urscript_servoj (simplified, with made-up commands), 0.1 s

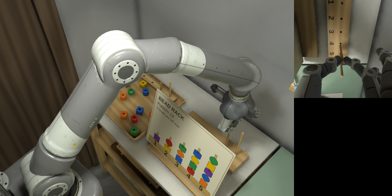R joints 17 35 -10 89 -7 61 -40, 631 -249 183, 8 -1 -100, 99 -12 8, 2, tips 0 -15 175, 30 95 176, 0 10 178, -30 95 176. Torso joints 721. Base. Camera -20 -485 1116, 45 46 -77, 67 -74 -5
servoj([0.2929, 0.6084, -0.1814, 1.5549, -0.1248, 1.0698, -0.7023])
rq_move(251)
set_thumb([0.000, -0.015, 0.175])
set_index([0.030, 0.095, 0.176])
set_middle([0.000, 0.010, 0.178])
set_ring([-0.030, 0.095, 0.176])
set_torso([0.721])
set_base([0.000, 0.000, 0.0000])

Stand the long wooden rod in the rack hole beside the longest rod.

servoj([0.2883, 0.6093, -0.1808, 1.5595, -0.1228, 1.0628, -0.6954])
rq_move(255)
set_thumb([0.000, -0.007, 0.172])
set_index([0.030, 0.094, 0.176])
set_middle([0.000, -0.003, 0.172])
set_base([0.000, 0.000, 0.0001])
